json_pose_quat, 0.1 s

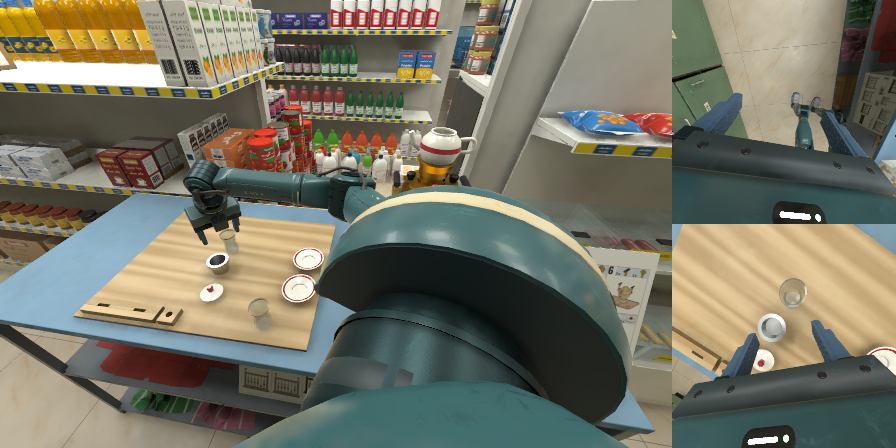R 584 -401 941, 32 -16 -93, -43 -90 1, 74. L 452 370 1133, 0 0 -100, 0 -100 0, 110. Base. Head -63 38. Camera 69 -77 1381, 36 -70 -62, -89 -46 0
{"right": {"position": [0.584, -0.401, 0.941], "rotation": [0.046, 0.959, -0.216, 0.176], "gripper": 0.074}, "left": {"position": [0.452, 0.370, 1.133], "rotation": [0.000, -1.000, 0.000, 0.000], "gripper": 0.110}, "base": [0.000, 0.000, 0.000], "head": [-1.098, 0.663]}

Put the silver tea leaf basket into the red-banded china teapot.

{"right": {"position": [0.601, -0.382, 0.902], "rotation": [0.044, 0.958, -0.225, 0.173]}, "head": [-1.096, 0.663]}
